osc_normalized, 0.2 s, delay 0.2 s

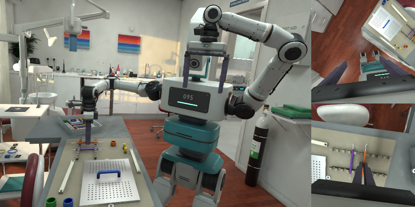R 347 -437 43, 0 0 -100, -70 -71 0, 7. L 287 103 400, 0 0 -100, 0 -100 0, 128. Base. Camera 1075 347 497, -85 -48 -21, -50 86 9

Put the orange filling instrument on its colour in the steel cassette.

[-0.155, -0.242, 0.029, 0.005, 0.009, 0.072, 0.99, 0.000, 0.000, 0.000, 0.000, 0.000, 0.000, -1.00, 0.000, 0.000, 0.000]
